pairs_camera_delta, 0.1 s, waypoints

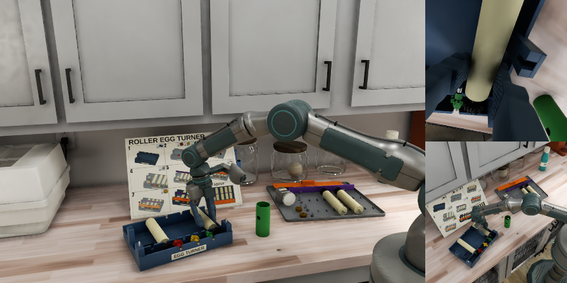R -5 283 1219, 22 95 21, 87 -29 40, 34. Base. Camera 648, -2 -96 -26

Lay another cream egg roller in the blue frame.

position x=+0 y=+5 z=+1 rotation rx=-0.3 ry=+0.7 rz=+0.0 grip=-34 | base forward=+0 left=+0 turn_left=+0.0
